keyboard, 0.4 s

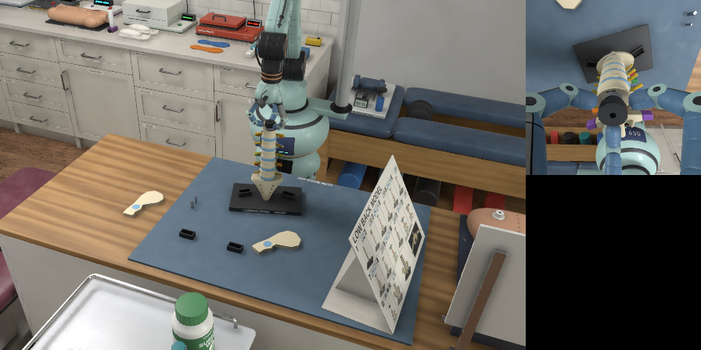R 44 743 1340, 0 100 -1, -66 1 75, 37, tips 0 -27 133, 23 13 132, -23 13 132. Base. Camera 1054, 2 57 82, 100 -3 0

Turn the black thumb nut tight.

> r1 s1 q47
